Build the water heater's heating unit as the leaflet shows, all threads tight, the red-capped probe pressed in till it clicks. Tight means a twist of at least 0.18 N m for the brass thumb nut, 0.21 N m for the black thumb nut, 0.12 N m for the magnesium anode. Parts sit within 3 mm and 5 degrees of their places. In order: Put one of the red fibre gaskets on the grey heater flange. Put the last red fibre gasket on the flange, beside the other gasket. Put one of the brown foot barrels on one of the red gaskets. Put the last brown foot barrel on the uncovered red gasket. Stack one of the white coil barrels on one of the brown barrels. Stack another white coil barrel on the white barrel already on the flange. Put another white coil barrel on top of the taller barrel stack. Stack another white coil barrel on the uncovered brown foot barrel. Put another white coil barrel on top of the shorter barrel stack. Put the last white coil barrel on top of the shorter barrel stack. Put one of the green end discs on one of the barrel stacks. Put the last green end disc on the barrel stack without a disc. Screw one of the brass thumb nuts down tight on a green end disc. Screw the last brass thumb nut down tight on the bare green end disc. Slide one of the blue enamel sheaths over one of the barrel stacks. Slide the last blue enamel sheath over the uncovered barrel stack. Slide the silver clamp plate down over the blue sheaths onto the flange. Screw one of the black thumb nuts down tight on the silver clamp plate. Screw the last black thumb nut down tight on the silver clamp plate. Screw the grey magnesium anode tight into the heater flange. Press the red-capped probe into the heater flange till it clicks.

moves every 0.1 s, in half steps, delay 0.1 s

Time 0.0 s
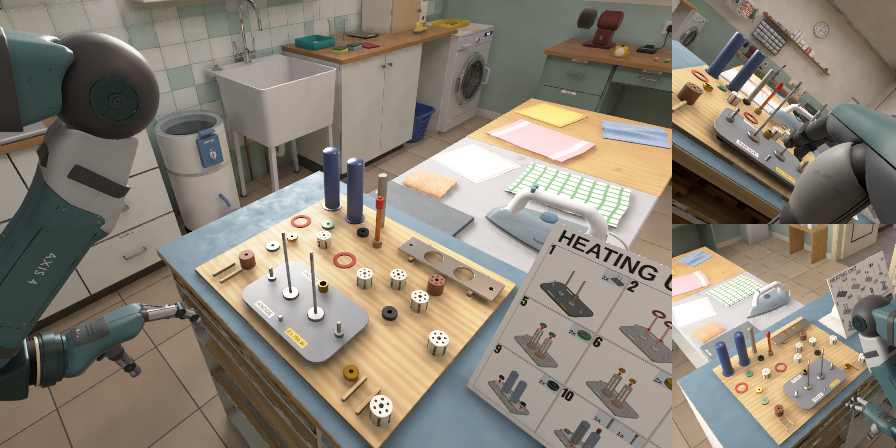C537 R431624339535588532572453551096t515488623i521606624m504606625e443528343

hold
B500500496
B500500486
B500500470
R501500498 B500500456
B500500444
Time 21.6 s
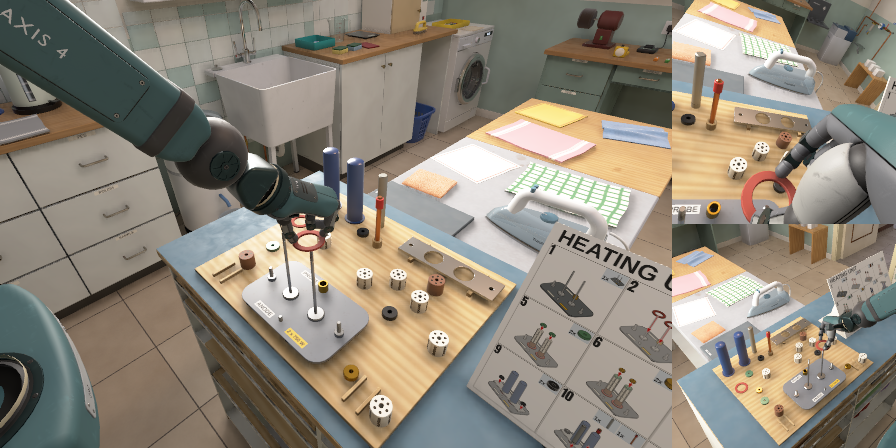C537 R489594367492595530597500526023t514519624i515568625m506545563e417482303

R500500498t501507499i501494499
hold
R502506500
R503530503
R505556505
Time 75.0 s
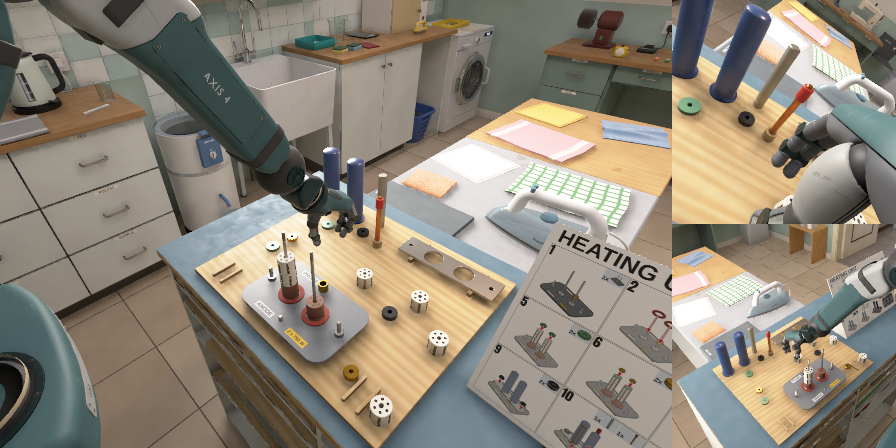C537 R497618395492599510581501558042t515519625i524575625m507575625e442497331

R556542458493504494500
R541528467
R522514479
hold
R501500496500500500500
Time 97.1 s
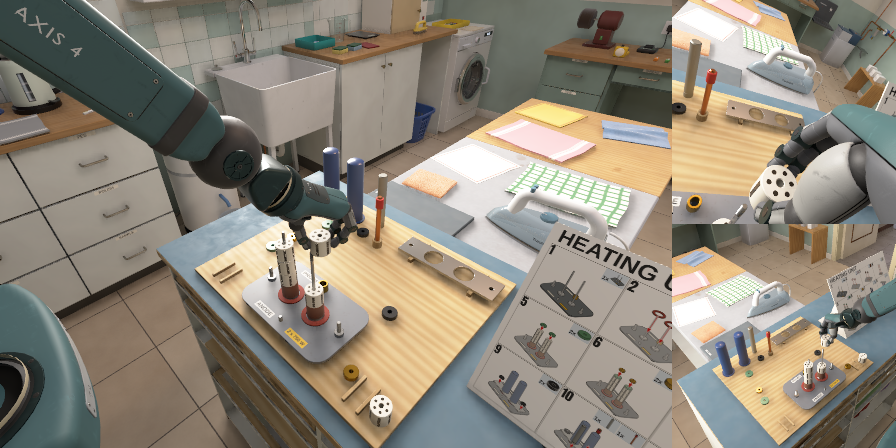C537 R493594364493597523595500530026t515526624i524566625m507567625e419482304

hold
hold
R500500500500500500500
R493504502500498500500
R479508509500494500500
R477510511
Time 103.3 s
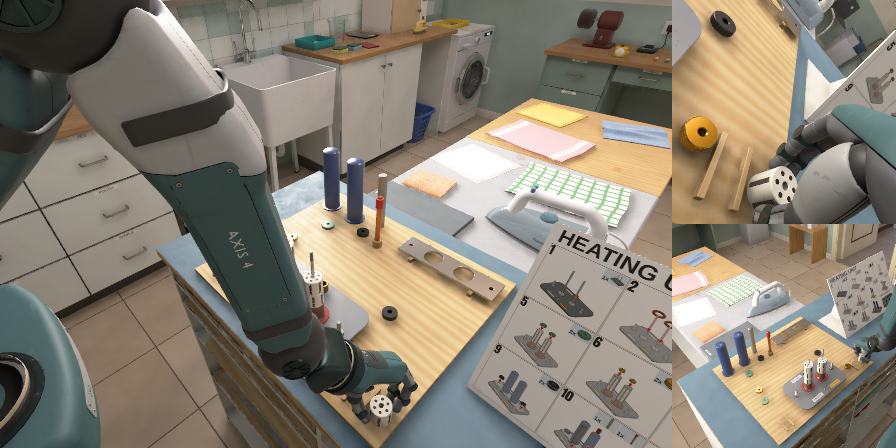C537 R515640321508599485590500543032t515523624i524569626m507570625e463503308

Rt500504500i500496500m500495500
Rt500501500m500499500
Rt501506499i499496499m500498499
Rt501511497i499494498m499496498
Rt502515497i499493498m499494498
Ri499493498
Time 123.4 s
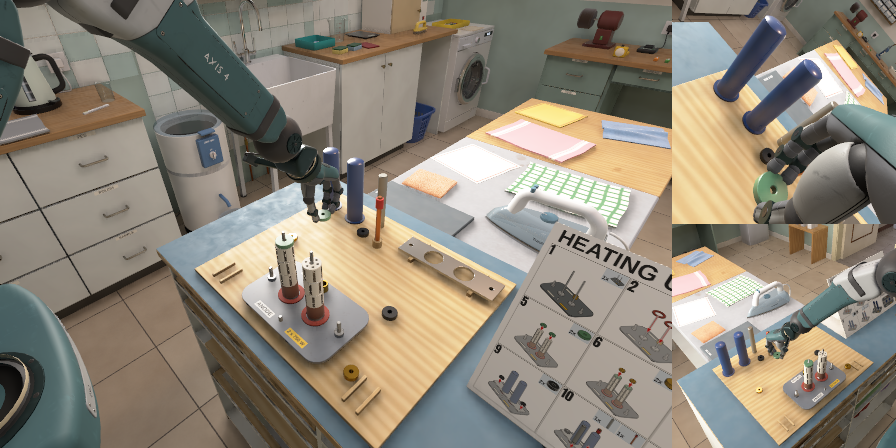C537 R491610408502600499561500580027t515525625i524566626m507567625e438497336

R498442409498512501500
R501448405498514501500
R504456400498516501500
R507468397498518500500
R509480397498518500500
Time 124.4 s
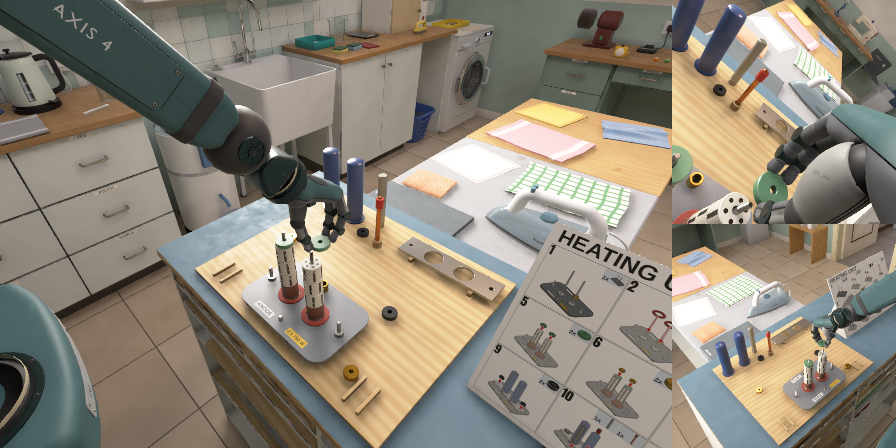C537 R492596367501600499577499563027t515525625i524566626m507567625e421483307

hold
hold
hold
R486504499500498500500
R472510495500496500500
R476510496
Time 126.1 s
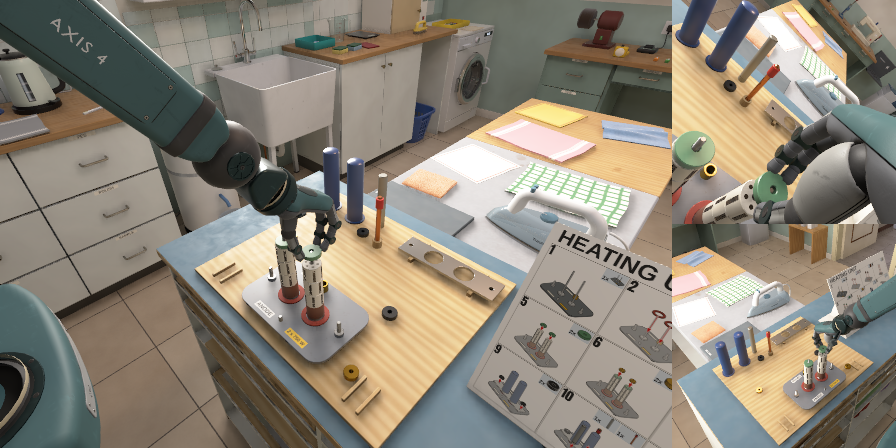C537 R489600367501600499576500565027t515525625i524566626m507567625e421483308

R500522500
R500524500
R500518500t501506499i500497500m500498500
R500510500t500502500i500499500m500499500
R500508500t500499500i500501500m500501500
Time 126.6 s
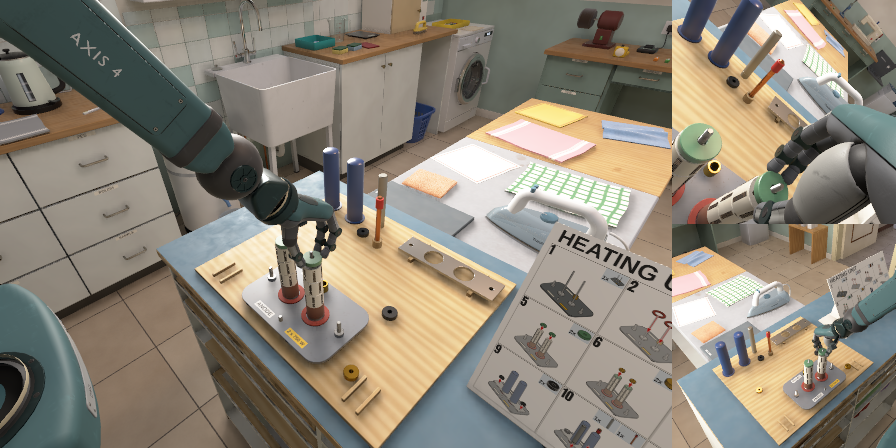C537 R489604367501600499576500565027t515525625i524566626m507567626e424484310

Rt500497500i500503500m500503500
Rt500495500i500505500m500505500
Rt500495499i499507499m500505499
Rt500498499i499505499
Ri500502500
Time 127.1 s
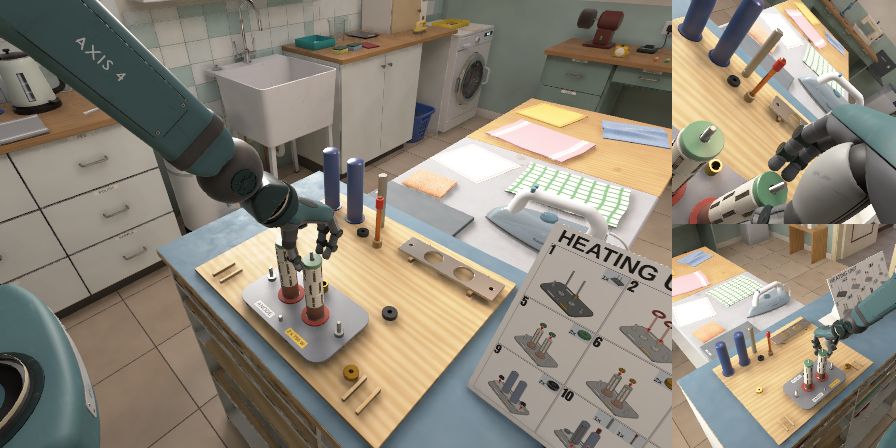C537 R489605367501600499576500565037t515520625i524571626m507572626e425484310

R500494500
R499470504
R498446516500496500500i500498499
R492450549500490500500t501505500i499496499m500499500
R485474583500482500500t500503500i500498499m500497500
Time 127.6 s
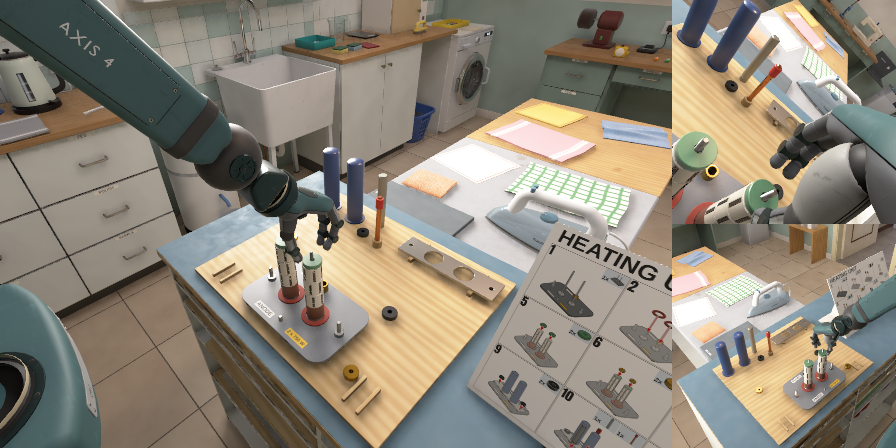C537 R489599368501600499576500566039t515520624i524573626m507574625e421483308

R483502603500480502500t501503500i500498500m500499500
R478522604500480502500t500500501i500500501m500498500
R471538598502482500500t500503500i500499500m500499500
R467550593502482500500t500499500i500501500
R466562588502484500500t500499500
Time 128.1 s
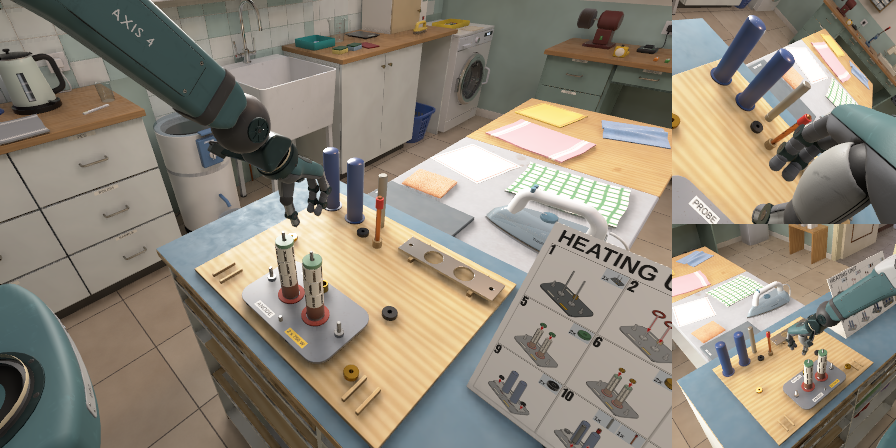C537 R484600391501600498564501577032t515523625i524570625m507571625e427486319

R465570582502486500500i500501500
R465574576502486500500
R463576573502486500500
R466578570502488500500
R467578566502490500500
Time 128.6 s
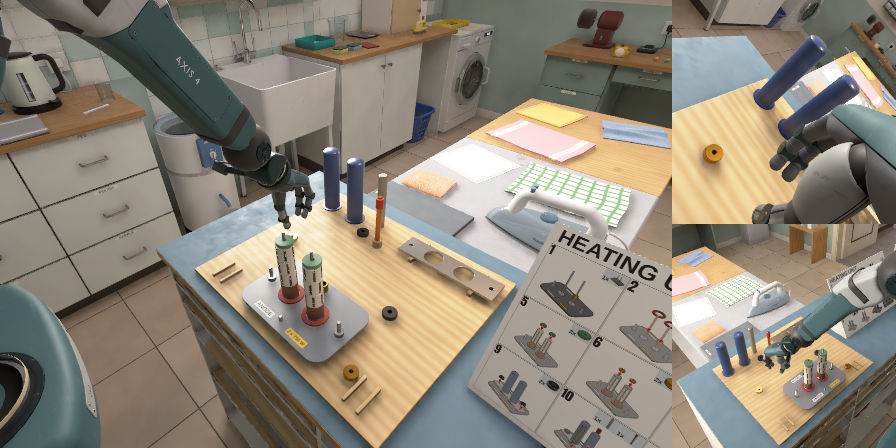C537 R476617412500600499552501585033t515523625i524571625m507571625e433497338

R474564553502492500500
R482548539502494499500
R491526520
hold
hold
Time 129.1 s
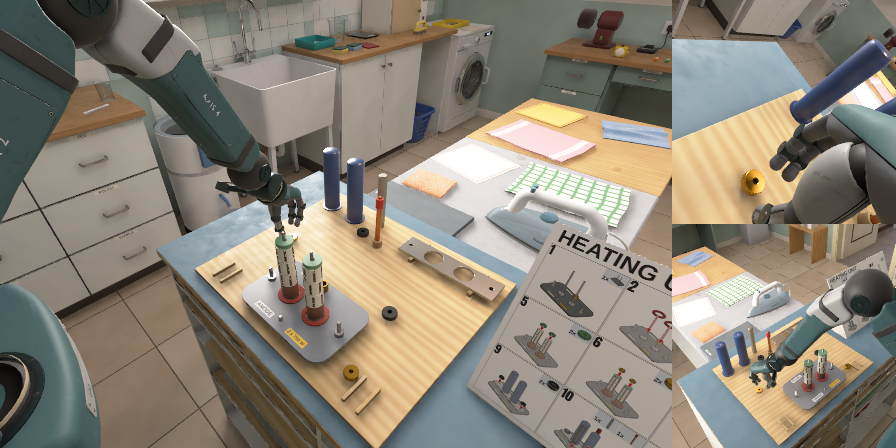C537 R470632424500600499546500589033t515523625i524571625m507571625e436508351

hold
hold
R504524517500500500500
R509546531
R506552526
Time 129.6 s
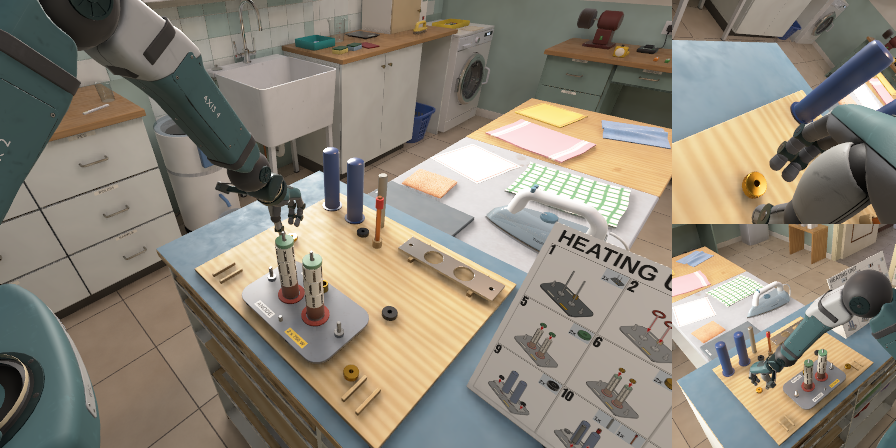C537 R471634425500600500546500589033t515523625i524571625m507571625e436510352

R503542511
R500522500
R500508500
hold
R500500500500500500500t500506500i500496500m500496500
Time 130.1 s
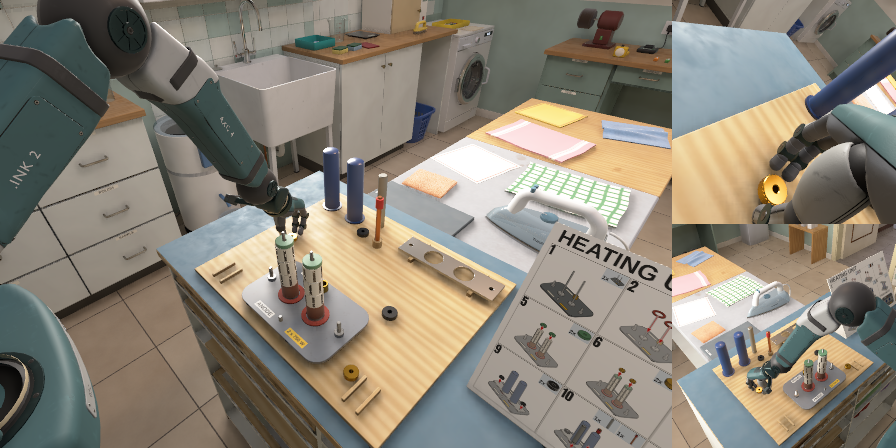C537 R471642429500600500546500589033t515523625i524571625m507571625e439517358

hold
Rt500506500i500496500m500496500
Rt500505499i500496500m500496500
Rt500505499i500496500m500496500
Rt500499500i500496500m500496500
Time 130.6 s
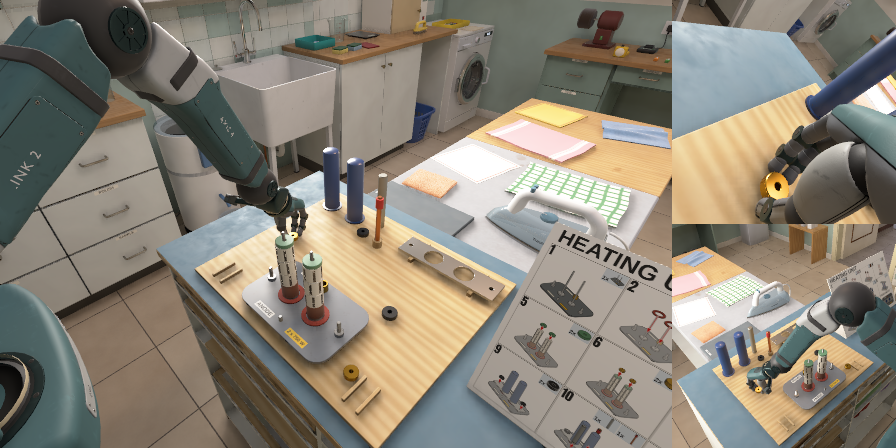C537 R471643429500600500546500589022t515529624i524566625m507566625e439517358

Rt500501500i500499500m499500500
Rt500506498i500499499m500499499
Rt501509498i499499499m500499499
Ri499498499m500498499
Ri499496500m500496499
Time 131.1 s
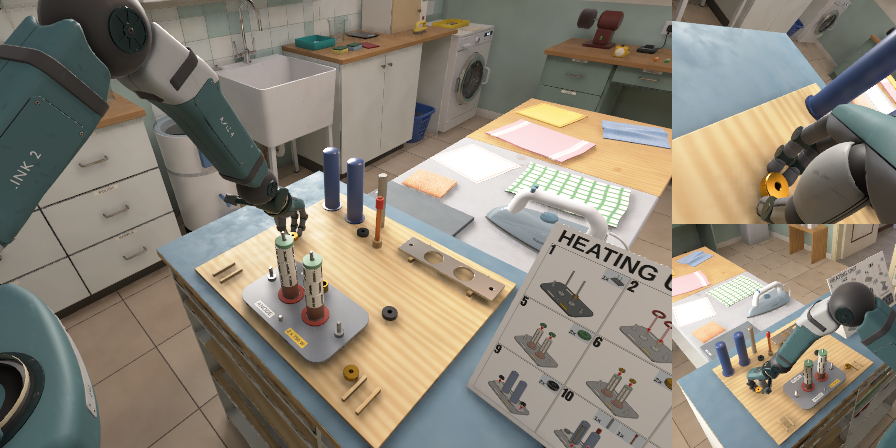C537 R471643429500600500546500589020t515530624i524565625m506565625e439517358

Ri500496499
hold
R500498500
R500492500
R501482496
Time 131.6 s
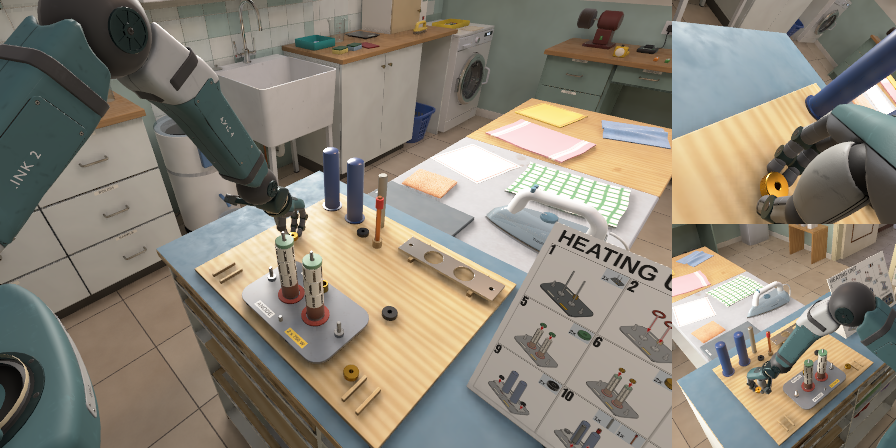C537 R471642429500600500546500589019t515531624i524565625m506565625e439517358

R505462487500502500500
R512442476500504500500
R516422463500506500500
R516410451500506500500
R514408444500508500500
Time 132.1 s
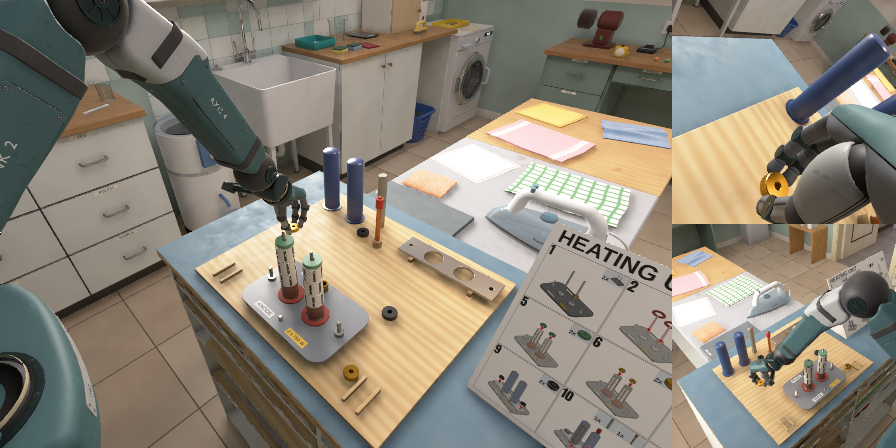C537 R473631424500600500549500587019t515530624i524565625m506565625e437508350

R511408439500508500500
R510412435498508501500
R511414431498510501500
R511422424500510500500
R511430416500512500500
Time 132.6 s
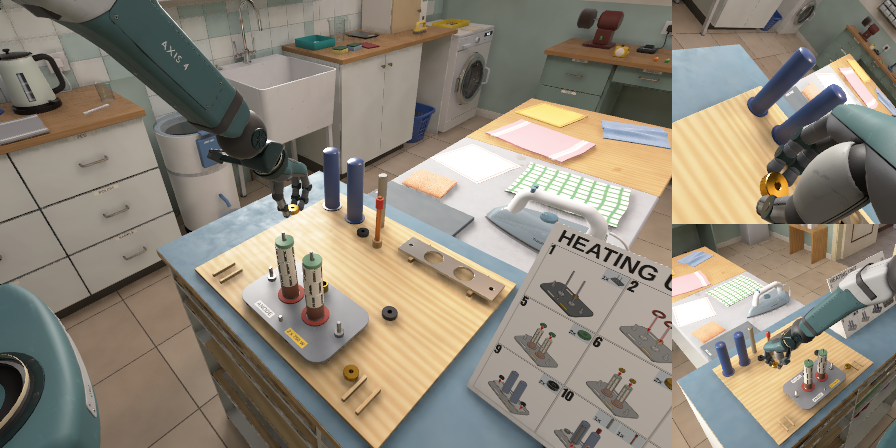C537 R476607408500600500555500583019t515530624i524565625m506565625e430492331

R511448408498514501500
R512466402498516501500
R511486414500514500500
R510500435500512500500
R507504465
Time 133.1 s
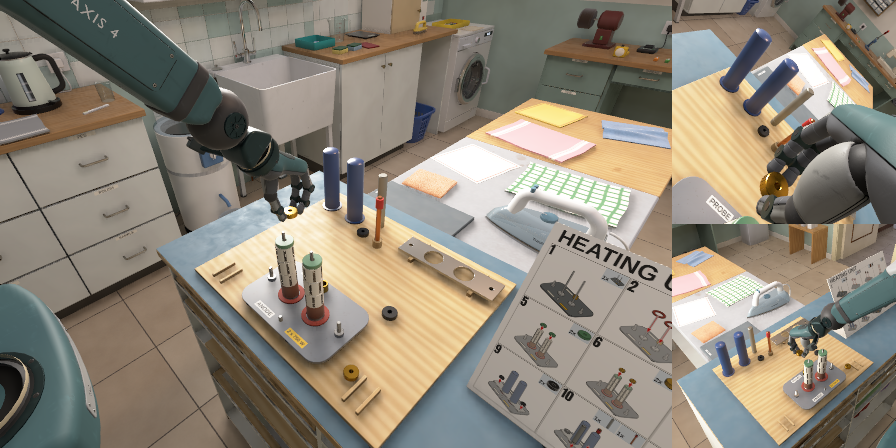C537 R478595386500600501565499576019t515530624i524565625m506565625e420483311

R505502487
hold
hold
hold
hold
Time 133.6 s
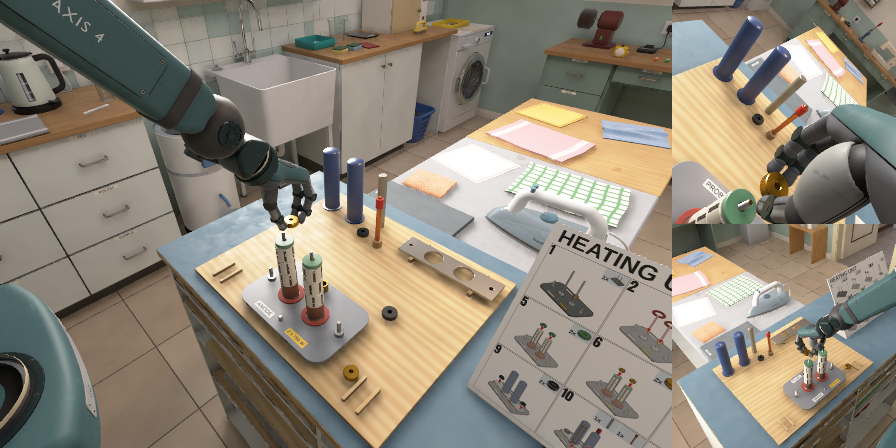C537 R479596381500600500567500574019t515530624i524565625m506565625e419483310

R485504494500498500500
R472508487500496500500
R476510490
R491508496
R500506500
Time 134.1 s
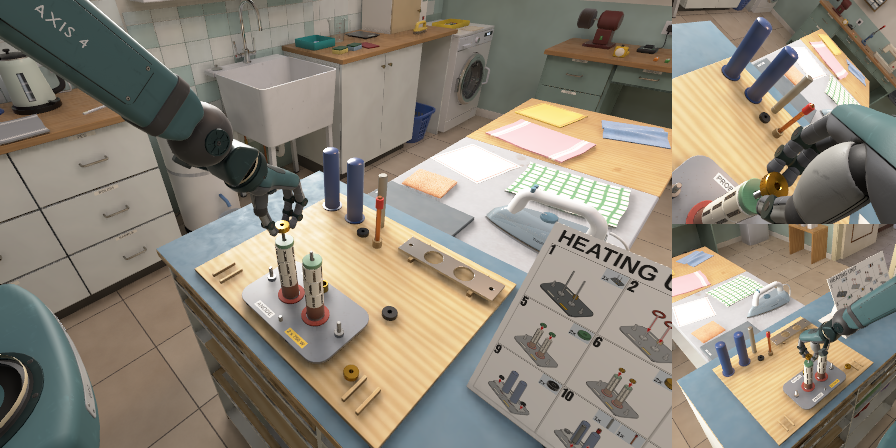C537 R475597379500600500566500575019t515530624i524565625m506565625e418482308

R500506500
R500504500
R500504500
R500506500
R500506500
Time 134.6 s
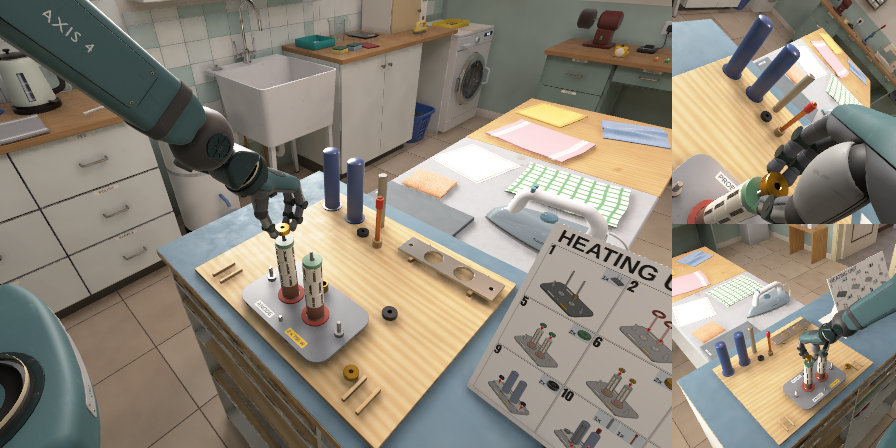C537 R475599379500600500566500575019t515531624i524565625m506565625e419483309

hold
hold
hold
R500504500
R500510500
R500512500
